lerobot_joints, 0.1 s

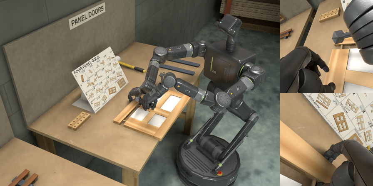R joints 94 17 -105 62 64 -105 106, 588 -236 16, -21 -16 -96, 37 -92 7, 45, tips 12 14 123, 24 73 126, 7 75 126, -10 43 56, -22 42 51. L joints 82 6 -55 63 49 -79 21, 645 -11 129, 0 0 -100, -91 42 0, 14, tips 15 -26 124, 15 -68 125, 6 -43 74, -10 -40 66, -22 -39 60. Torso joints 268. Base. Camera 1410 985 1100, -47 -67 -57, -82 57 1
{"right_j1.pos": 94.3, "right_j2.pos": 17.2, "right_j3.pos": -105.2, "right_j4.pos": 61.6, "right_j5.pos": 64.2, "right_j6.pos": -105.0, "right_j7.pos": 106.2, "right_grip.pos": 47, "right_thumb_x.pos": 11.7, "right_thumb_y.pos": 14.4, "right_thumb_z.pos": 123.5, "right_index_x.pos": 23.9, "right_index_y.pos": 73.2, "right_index_z.pos": 125.8, "right_middle_x.pos": 7.3, "right_middle_y.pos": 75.0, "right_middle_z.pos": 126.0, "right_ring_x.pos": -10.1, "right_ring_y.pos": 42.5, "right_ring_z.pos": 56.0, "right_little_x.pos": -21.8, "right_little_y.pos": 41.6, "right_little_z.pos": 51.2, "left_j1.pos": 82.1, "left_j2.pos": 6.1, "left_j3.pos": -54.6, "left_j4.pos": 62.8, "left_j5.pos": 48.9, "left_j6.pos": -79.0, "left_j7.pos": 20.8, "left_grip.pos": 15, "left_thumb_x.pos": 14.8, "left_thumb_y.pos": -26.2, "left_thumb_z.pos": 124.2, "left_index_x.pos": 15.4, "left_index_y.pos": -67.7, "left_index_z.pos": 125.3, "left_middle_x.pos": 6.5, "left_middle_y.pos": -43.4, "left_middle_z.pos": 74.2, "left_ring_x.pos": -9.8, "left_ring_y.pos": -40.2, "left_ring_z.pos": 66.1, "left_little_x.pos": -21.6, "left_little_y.pos": -39.4, "left_little_z.pos": 60.0, "t1.pos": 267.8, "forward.pos": 0.0, "left.pos": 0.0, "turn_left.pos": 0.0}

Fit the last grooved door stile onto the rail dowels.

{"right_j1.pos": 93.7, "right_j2.pos": 16.9, "right_j3.pos": -105.3, "right_j4.pos": 61.6, "right_j5.pos": 64.4, "right_j6.pos": -104.7, "right_j7.pos": 106.3, "right_grip.pos": 49, "right_thumb_x.pos": 11.7, "right_thumb_y.pos": 11.4, "right_thumb_z.pos": 123.5, "right_index_x.pos": 23.9, "right_index_y.pos": 74.2, "right_index_z.pos": 125.8, "right_middle_x.pos": 7.4, "right_middle_y.pos": 74.8, "right_middle_z.pos": 125.9, "right_ring_x.pos": -10.2, "right_ring_y.pos": 42.8, "right_ring_z.pos": 55.8, "right_little_x.pos": -21.2, "right_little_y.pos": 40.8, "right_little_z.pos": 51.5, "left_j1.pos": 82.2, "left_j2.pos": 6.0, "left_j3.pos": -54.6, "left_j4.pos": 62.6, "left_j5.pos": 49.0, "left_j6.pos": -78.9, "left_j7.pos": 20.7, "left_grip.pos": 15, "left_thumb_x.pos": 14.4, "left_thumb_y.pos": -26.0, "left_thumb_z.pos": 124.1, "left_index_x.pos": 15.3, "left_index_y.pos": -67.6, "left_index_z.pos": 125.3, "left_middle_x.pos": 6.4, "left_middle_y.pos": -43.4, "left_middle_z.pos": 74.3, "left_ring_x.pos": -9.8, "left_ring_y.pos": -40.2, "left_ring_z.pos": 66.1, "left_little_x.pos": -21.5, "left_little_y.pos": -39.4, "left_little_z.pos": 60.1, "t1.pos": 267.5, "forward.pos": 0.1, "left.pos": 0.1, "turn_left.pos": 0.0}
